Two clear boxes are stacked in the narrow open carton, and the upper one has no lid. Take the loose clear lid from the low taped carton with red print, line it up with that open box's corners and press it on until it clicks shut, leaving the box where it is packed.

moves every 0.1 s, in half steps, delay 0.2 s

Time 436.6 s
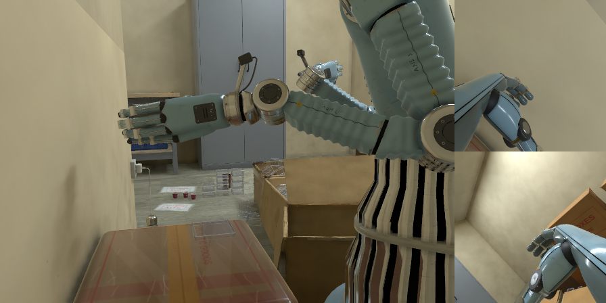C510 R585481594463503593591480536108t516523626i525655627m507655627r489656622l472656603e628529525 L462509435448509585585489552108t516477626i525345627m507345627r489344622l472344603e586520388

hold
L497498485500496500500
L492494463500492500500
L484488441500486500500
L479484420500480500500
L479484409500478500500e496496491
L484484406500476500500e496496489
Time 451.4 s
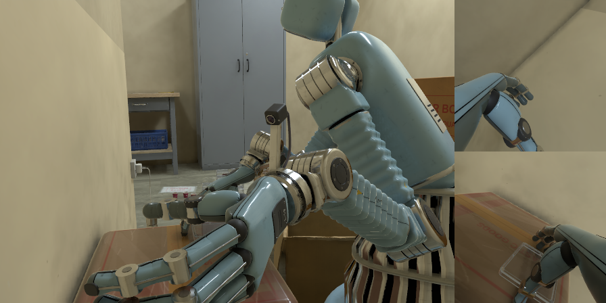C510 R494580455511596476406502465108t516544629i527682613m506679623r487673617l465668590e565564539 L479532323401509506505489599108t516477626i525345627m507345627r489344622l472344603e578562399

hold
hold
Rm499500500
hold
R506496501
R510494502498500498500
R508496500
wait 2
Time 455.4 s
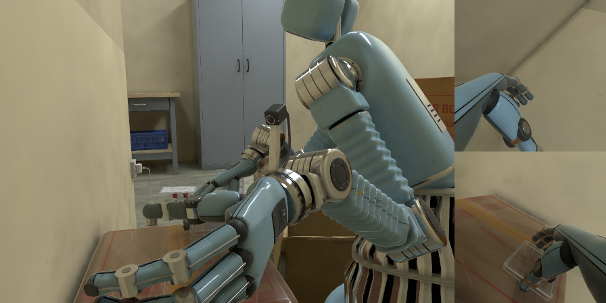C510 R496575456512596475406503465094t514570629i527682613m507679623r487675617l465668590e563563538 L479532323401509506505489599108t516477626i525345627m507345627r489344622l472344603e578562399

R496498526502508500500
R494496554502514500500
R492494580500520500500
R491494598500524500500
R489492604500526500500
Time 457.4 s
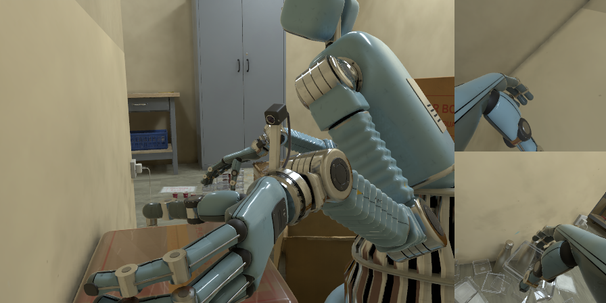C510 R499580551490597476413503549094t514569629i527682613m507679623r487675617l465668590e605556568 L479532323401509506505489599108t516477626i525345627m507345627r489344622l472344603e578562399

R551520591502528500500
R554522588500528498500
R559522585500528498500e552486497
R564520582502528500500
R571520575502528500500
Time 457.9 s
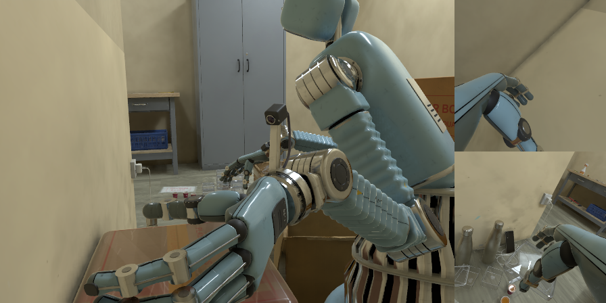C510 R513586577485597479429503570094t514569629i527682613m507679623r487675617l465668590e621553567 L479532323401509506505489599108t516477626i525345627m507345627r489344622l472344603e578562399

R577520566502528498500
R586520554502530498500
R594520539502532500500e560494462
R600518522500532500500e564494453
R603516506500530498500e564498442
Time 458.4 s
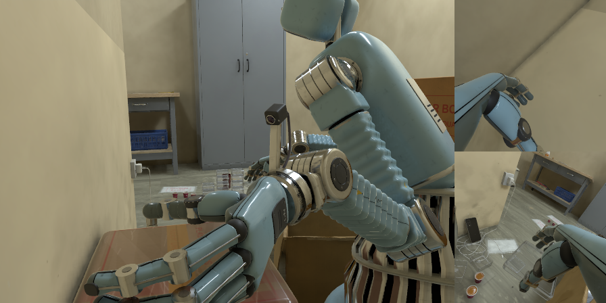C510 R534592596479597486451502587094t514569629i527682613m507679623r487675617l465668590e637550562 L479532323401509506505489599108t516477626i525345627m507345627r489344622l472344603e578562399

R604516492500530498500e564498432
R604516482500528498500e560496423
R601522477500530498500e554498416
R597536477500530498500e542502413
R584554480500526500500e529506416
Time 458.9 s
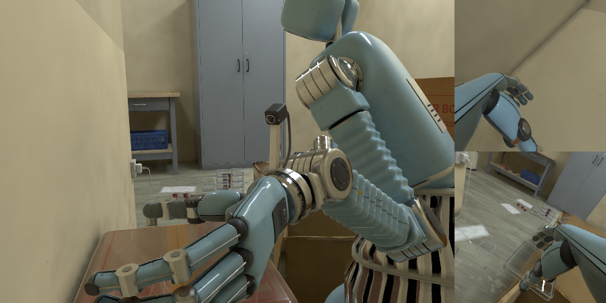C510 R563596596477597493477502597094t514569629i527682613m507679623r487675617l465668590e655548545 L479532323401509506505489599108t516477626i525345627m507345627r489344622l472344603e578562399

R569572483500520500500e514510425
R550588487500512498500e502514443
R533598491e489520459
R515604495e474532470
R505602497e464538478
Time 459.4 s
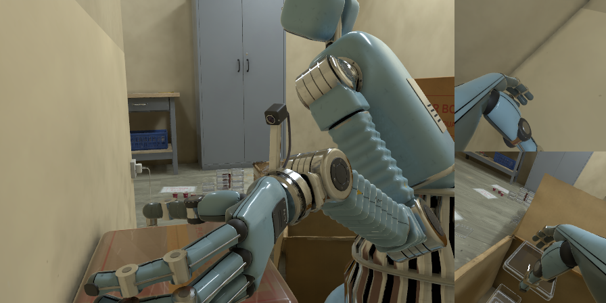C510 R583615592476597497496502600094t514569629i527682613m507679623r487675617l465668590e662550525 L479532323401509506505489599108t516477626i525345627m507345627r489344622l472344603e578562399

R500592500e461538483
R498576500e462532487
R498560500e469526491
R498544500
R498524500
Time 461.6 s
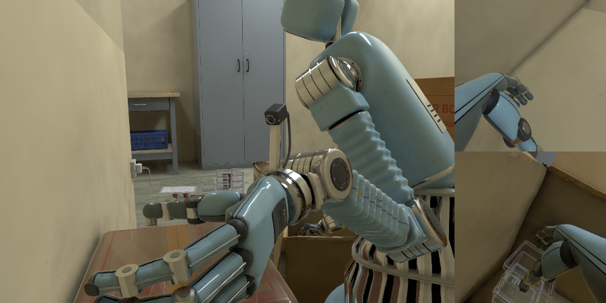C510 R579664600476597497495502600094t514569629i527682613m507679623r487675617l465668590e632571522 L479532323401509506505489599108t516477626i525345627m507345627r489344622l472344603e578562399

R498504502493498494500
R496508501486498489500
R498510502486500489500
R500512502490500492500
R500510502
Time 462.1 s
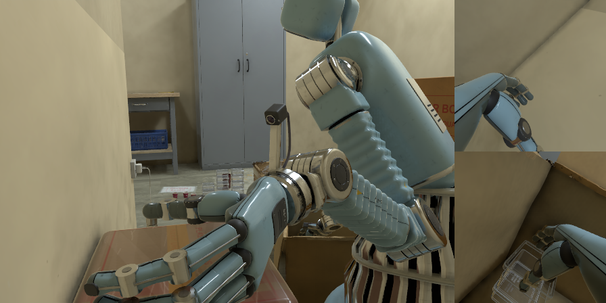C510 R579665600480598492495507600094t514569629i527682613m507679623r487675617l465668590e633569527 L479532323401509506505489599108t516477626i525345627m507345627r489344622l472344603e578562399

R500506500
R500502498
R503500495
R506500493
R506500493
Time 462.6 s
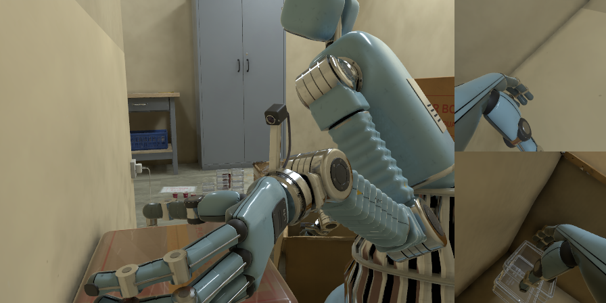C510 R579667600484598488495512599094t514569629i527682613m507679623r487675617l465668590e632569530 L479532323401509506505489599108t516477626i525345627m507345627r489344622l472344603e578562399

R503502495503500503500
R503504497505500503500
R502506498505500503500
R500506498505500505500
R500506498505500503500
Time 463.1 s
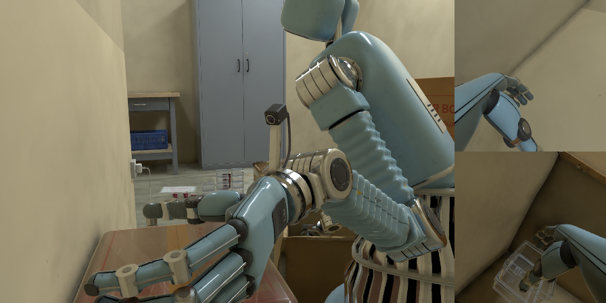C510 R580668598483598490495510599094t514569629i527682613m507679623r487675617l465668590e632570527 L479532323401509506505489599108t516477626i525345627m507345627r489344622l472344603e578562399

R502506500
R500502500502500500500
hold
hold
hold
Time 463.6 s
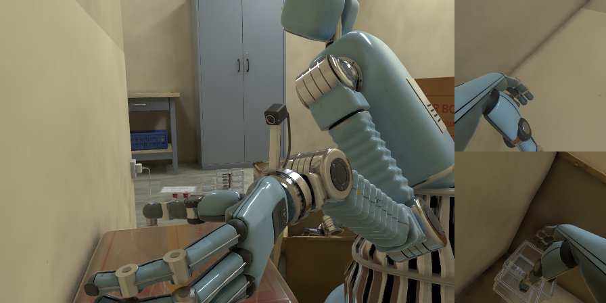C510 R580669598480598493495506600094t514569629i527682613m507679623r487675617l465668590e630571524 L479532323401509506505489599108t516477626i525345627m507345627r489344622l472344603e578562399

Rt503500500i500503497m500504498r499504497
Rt502492501m500505497
Rr498504497
Rt502492501m500503499r499502499
Rt502492501m499501500
Rt501492500m499501500r500501500
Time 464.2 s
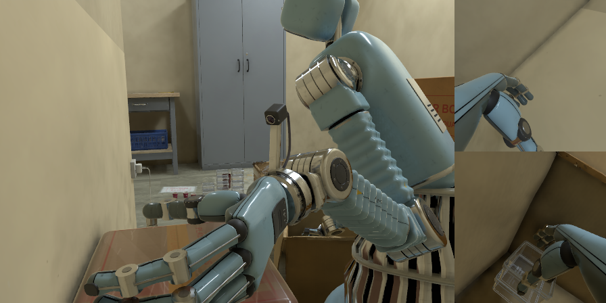C510 R580669598480598493495506600105t516563629i527684611m507684620r486679614l465668590e630571524 L479532323401509506505489599108t516477626i525345627m507345627r489344622l472344603e578562399

Rt500493500r500501499
Rt499494500m500501500
R500500500t499495500
hold
hold
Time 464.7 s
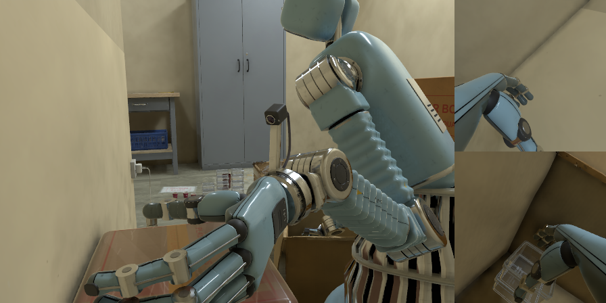C510 R580669598480598493495506600108t517552630i527684611m506686620r485680613l465668590e630571524 L479532323401509506505489599108t516477626i525345627m507345627r489344622l472344603e578562399

R500486500t500495499l500500501
R500470502
R502458502t500496499l500499501
R500454500t500496499
R500470498t499496499
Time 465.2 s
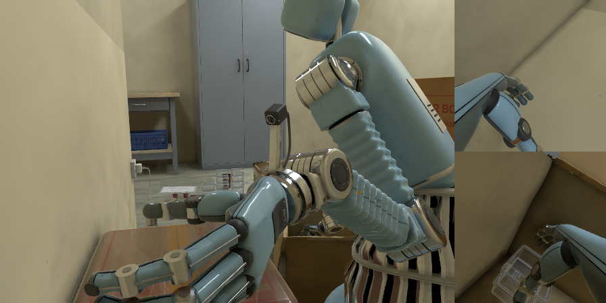C510 R580665599480598493495506600108t517546629i527684611m506686620r485680613l465667591e633570524 L479532323401509506505489599108t516477626i525345627m507345627r489344622l472344603e578562399

hold
hold
Rt500499499i500492507m500494503r502493505l502498503
Ri500491507m501490506r503490507l504498503
Ri501491507m501490506r502490506
Ri501490507m501489506r501490506l503496504
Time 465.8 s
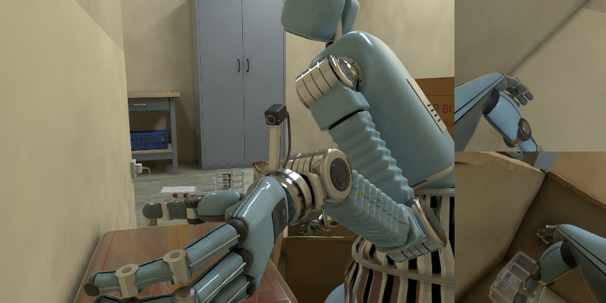C510 R580660598480598493495506600108t516541628i527683612m506685621r486679614l466667591e638568525 L479532323401509506505489599108t516477626i525345627m507345627r489344622l472344603e578562399

Ri500490506m500489505r501490506l502495505
Ri500490506m500489505r501490505l502494506
Ri499490505m500489504r500491504l502496504
Ri499490505m500489504r500494502
Ri499490505m500491503r500495501
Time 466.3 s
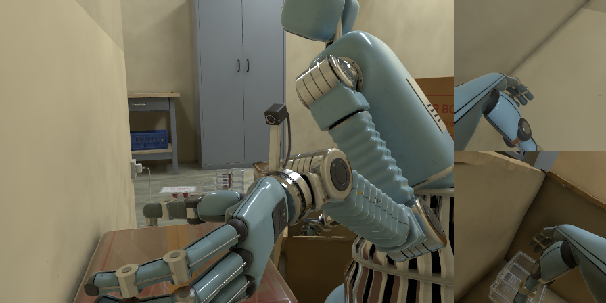C510 R580660599480598493495506600108t516542627i527667623m507667630r488662624l471658601e638568525 L479532323401509506505489599108t516477626i525345627m507345627r489344622l472344603e578562399

Rt500501500i499492503m500493502r500496500
Rt501507501m500495500r500496500
Rt501505501i500497500m500496500r500496500
R500498498i500497500m500497499r500496500
R503490488494498501500t500503500i500497500m500496499r500496500e522488513
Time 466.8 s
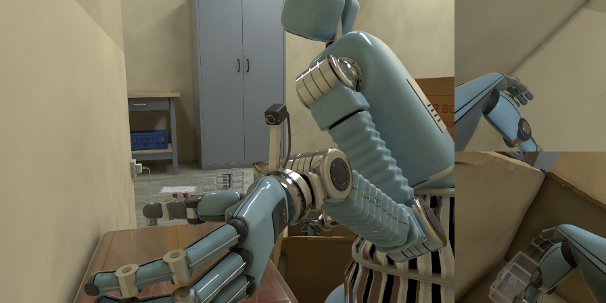C510 R580660599480598493495506600093t516544629i526653629m507654634r489653626l472656603e638568525 L479532323401509506505489599108t516477626i525345627m507345627r489344622l472344603e578562399

R503482478488496499500t500503500i500496500r500496500e538478523
R504478474486496499500i500496500m500496499r500496500e538474521
R502480474485496501500t500503500i500496500m500496499r500496500
R502488484i500496500m500496499r500496500
R501496494t501503500i500496500m500496499r500497499
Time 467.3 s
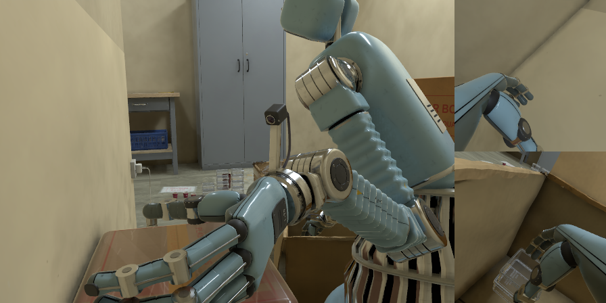C510 R581656594481597486493513599081t517550630i526648629m507648633r489647626l472656603e644564528 L479532323401509506505489599108t516477626i525345627m507345627r489344622l472344603e578562399

Rt500496499i500496500m500496499r500497499
Rt499492499i500497500m500496499r500497499
Ri500497500m500496499r500496499
Rt499494498i499497499m500496498r500496499
Rr500496499
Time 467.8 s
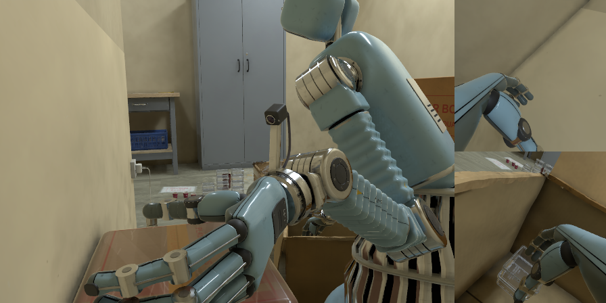C510 R581655592481596482492516598077t517548630i526642629m507641631r489642625l472656603e646562529 L479532323401509506505489599108t516477626i525345627m507345627r489344622l472344603e578562399

Ri500497499m500497498r500496499
Rt500499499i500497499m500496498r500496499
Ri500496500r500496499
Ri500497499m500497499
hold
Rt500499500
hold
R500504500
R502550502500500498500
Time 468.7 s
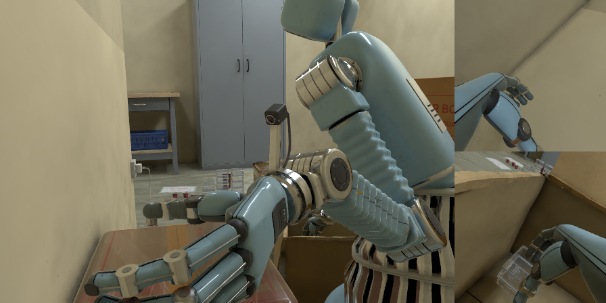C510 R581655592481596482492516598074t516542627i525634627m507633628r489633622l472656603e646562529 L479532323401509506505489599108t516477626i525345627m507345627r489344622l472344603e578562399

R501610504
R498592498
R499524487498500500500r500502501
R503492484i499499501m500504502r499502502e526486512
R503460488492500500500m499502502r499501502
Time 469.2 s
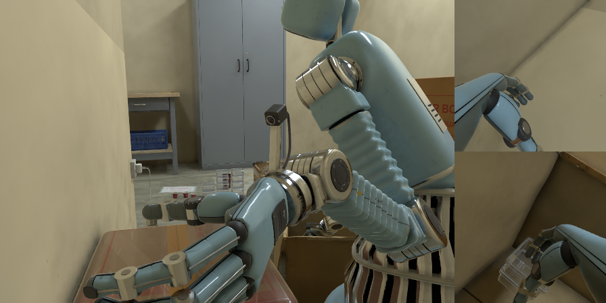C510 R581667594482597485491513599073t516541627i525634627m507628625r489630620l472656603e636568527 L479532323401509506505489599108t516477626i525345627m507345627r489344622l472344603e578561399

R492440507m499501502r499501502
R482442527m500500501r500501500
R482464527i501500500
R491484512
hold
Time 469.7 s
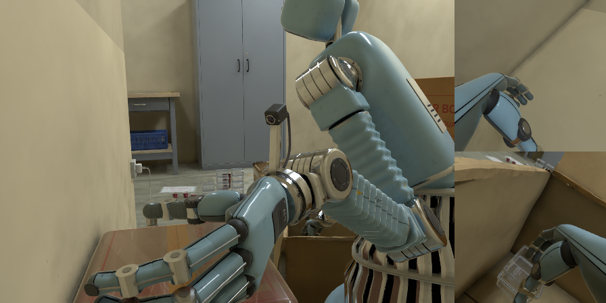C510 R579656595482597483492516598075t516541627i524633628m506633628r488633623l472656603e643564531 L479532323401509506505489599108t516477626i525345627m507345627r489344622l472344603e578562399

hold
R502510500
R505560503
R507610508
R508592502500500502500
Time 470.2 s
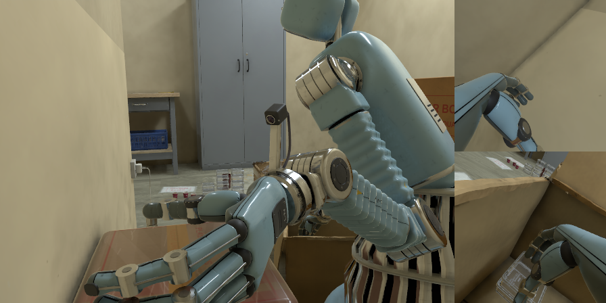C510 R578655596482597482491517598075t516541627i525633628m507633628r488633622l472656603e643563533 L479532323401509506505489599108t516477626i525345627m507345627r489344622l472344603e578562399

R507530489
R507498485i499503500m499505502r500503502e525490510
R507464489i498502500m499505502e548474523
R503442495i499501500m498504502r500501502
R498442498i500499500m500501501r500501500
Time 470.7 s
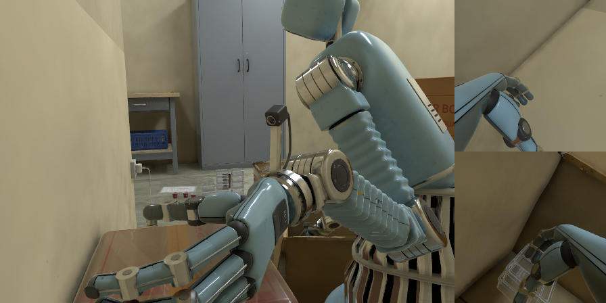C510 R579666597482597484491514599074t516541627i525633628m507632627r489633622l472656603e635568530 L479532323401509506505489599108t516477626i525345627m507345627r489344622l472344603e578562399

R500462500m500499500r500500499
R500484500m501497499r500499499
hold
hold
hold
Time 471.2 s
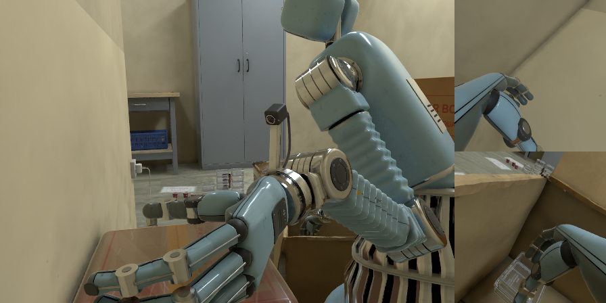C510 R579655597481597482491517598075t516541627i524634627m506633628r489633622l472656603e644563533 L479532323401509506505489599108t516477626i525345627m507345627r489344622l472344603e578562399

R500476498t500491500i500513500m500515500r500512500l499498501
R499450494t500487501i500517500m500520500r500519500l500498502
R500428490t500488500i500516500m500516500r500517500l500499501
R499414487t500490498m500508499l500499501e544462514
R498406489t500493498r500503500l500499500
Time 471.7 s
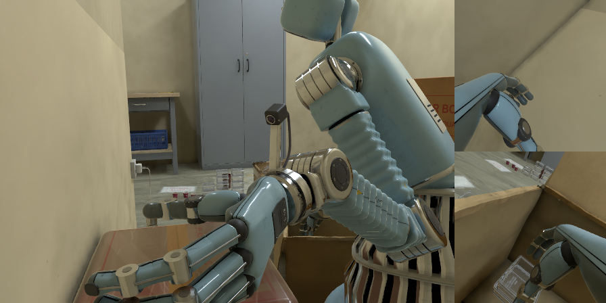C510 R579648596481597482491516598098t516533629i524647628m506648628r489647623l472654604e647560533 L479532323401509506505489599108t516477626i525345627m507345627r489344622l472344603e578562399

R498406489
R498406489l500501499
R498406491e530458521
R498404491t500501500
R498406491t500501500
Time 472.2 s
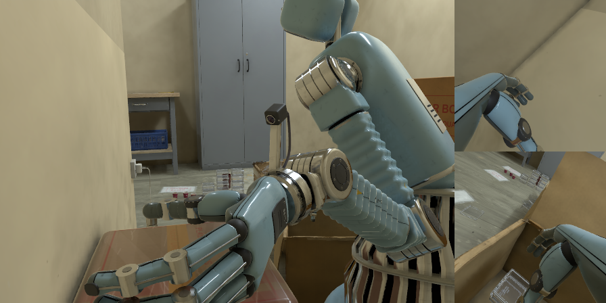C510 R579622593481597482491516598108t516525627i525652628m506652627r489652623l472654604e658550536 L479532323401509506505489599108t516477626i525345627m507345627r489344622l472344603e578562399

R499418494
R499430496e513468523
R498444498
R498458498
R500478498
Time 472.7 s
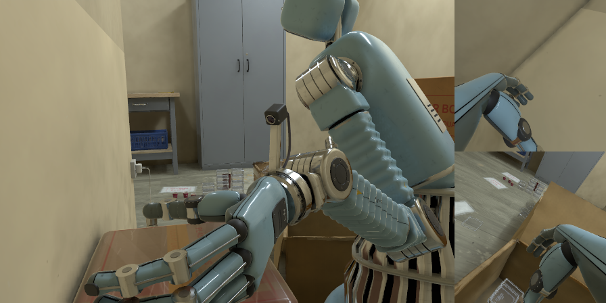C510 R579599591481597482491516598108t516526627i525652628m506652627r489652623l472654604e664541541 L479532323401509506505489599108t516477626i525345627m507345627r489344622l472344603e578562399

hold
hold
hold
hold
hold
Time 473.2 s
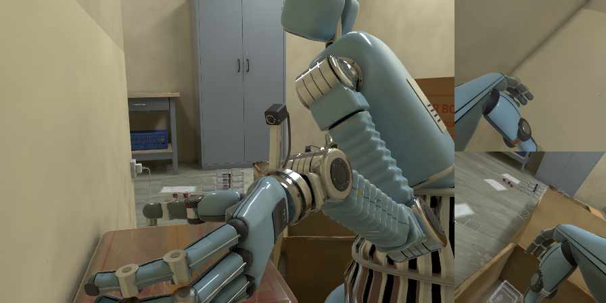C510 R579595590481597482491517598108t516526627i525652628m506652627r489652623l472654604e665538543 L479532323401509506505489599108t516477626i525345627m507345627r489344622l472344603e578562399

hold
hold
hold
hold
hold
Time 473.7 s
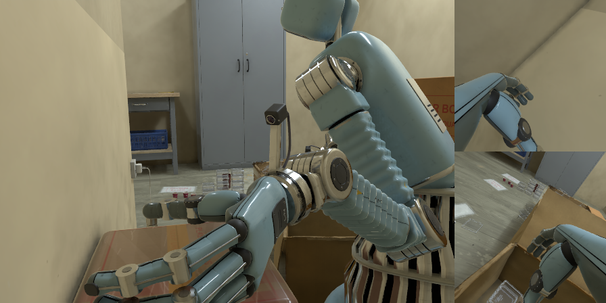C510 R579595590481597482491517598108t516526627i525652628m506652627r489652623l472654604e665538543 L479532323401509506505489599108t516477626i525345627m507345627r489344622l472344603e578562399

done
